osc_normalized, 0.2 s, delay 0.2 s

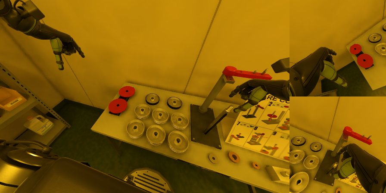R 437 -234 289, 2 27 -96, 100 -7 0, 43, tips 15 7 125, 15 87 125, 6 43 74, -10 40 66, -22 39 60. L 391 441 379, 0 0 -100, -100 0 0, 71, tips 15 12 123, 15 -105 124, 6 -43 74, -10 -40 66, -21 -39 60. Base. Head 17 45. Camera 98 25 568, 67 21 -71, 30 -95 0

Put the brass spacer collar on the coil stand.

[-0.086, -0.180, -0.227, 0.053, -0.010, -0.024, 0.09, 0.000, 0.000, 0.000, 0.000, 0.000, 0.000, 0.000, 0.000, 0.000, 0.000, 0.000, 0.000, 0.000, 0.000, 0.000, -0.002, -0.002, 0.002, 0.000, 0.000, 0.000, -0.50, 0.000, 0.000, 0.000, 0.000, 0.000, 0.000, 0.000, 0.000, 0.000, 0.000, 0.000, 0.000, 0.000, 0.000, 0.000, 0.000, 0.000, 0.000, 0.000, 0.000]
